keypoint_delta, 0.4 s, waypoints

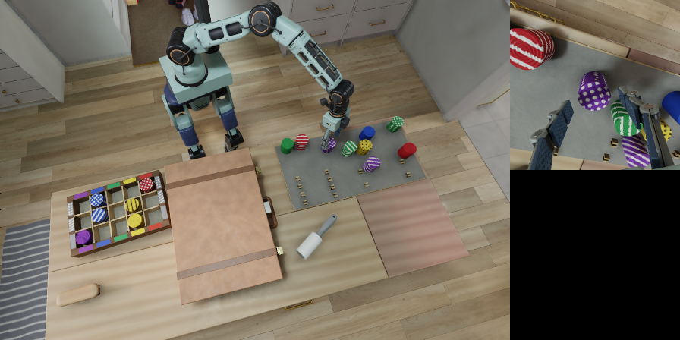R 328 1025 558, 12 99 -11, 69 0 72, 78. Base. Camera 1116, -1 93 37, 100 1 0

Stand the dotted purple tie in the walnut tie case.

R499513500501500500501499500 B500500500
